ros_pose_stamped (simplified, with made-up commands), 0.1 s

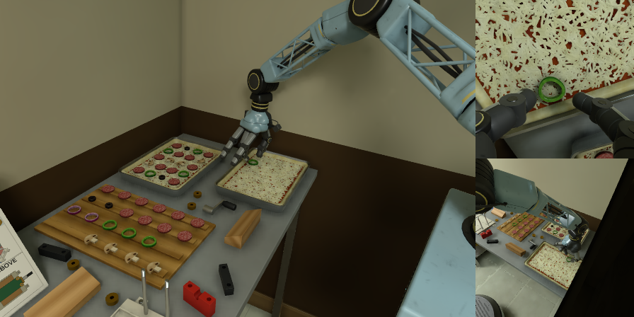R 795 -398 942, 1 2 -100, 20 98 3, 43, tips 0 -34 176, 30 122 159, 0 32 178, -30 122 159. Camera 175 573 1515, 51 -72 -46, -79 -61 8
pose: {position: {x: 0.7952, y: -0.3984, z: 0.9417}, orientation: {x: 0.098, y: 0.995, z: 0.012, w: 0.005}}
gripper: {position: 0.0425}
thumb: {thumb_x: 0.0000, thumb_y: -0.0341, thumb_z: 0.1762}
index: {index_x: 0.0303, index_y: 0.1224, index_z: 0.1588}
middle: {middle_x: 0.0000, middle_y: 0.0318, middle_z: 0.1781}
ring: {ring_x: -0.0303, ring_y: 0.1224, ring_z: 0.1588}

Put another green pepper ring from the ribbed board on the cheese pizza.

pose: {position: {x: 0.7909, y: -0.3589, z: 0.9563}, orientation: {x: 0.098, y: 0.995, z: 0.013, w: 0.004}}
gripper: {position: 0.0460}
thumb: {thumb_x: 0.0000, thumb_y: -0.0353, thumb_z: 0.1762}
index: {index_x: 0.0303, index_y: 0.1242, index_z: 0.1575}
middle: {middle_x: 0.0000, middle_y: 0.0331, middle_z: 0.1781}
ring: {ring_x: -0.0303, ring_y: 0.1242, ring_z: 0.1576}
